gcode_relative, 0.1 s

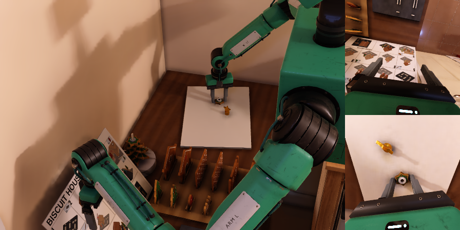R 468 -550 27, 0 1 -100, 91 42 0, 43. L 584 324 272, 0 0 -100, 0 100 0, 110. Base. Camera 60 1071 1329, 28 -72 -64, -95 -32 -6

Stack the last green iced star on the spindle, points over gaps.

G4 P0
